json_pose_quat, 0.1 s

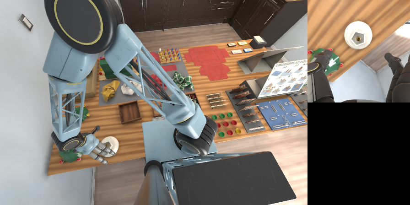R 124 544 996, -1 0 -100, -73 -68 1, 141, tips 0 -83 176, 30 125 157, 0 81 178, -30 125 157. Base. Camera 1 194 1761, 43 -7 -90, -15 -99 0
{"arm": {"position": [0.124, 0.544, 0.996], "rotation": [0.003, 0.918, -0.398, -0.003], "gripper": 0.141, "thumb": [0.000, -0.083, 0.176], "index": [0.030, 0.125, 0.157], "middle": [0.000, 0.081, 0.178], "ring": [-0.030, 0.125, 0.157]}, "base": [0.000, 0.000, 0.000]}

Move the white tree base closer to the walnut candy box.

{"arm": {"position": [0.124, 0.545, 0.976], "thumb": [0.000, -0.084, 0.176], "index": [0.030, 0.124, 0.157], "ring": [-0.030, 0.124, 0.157]}}
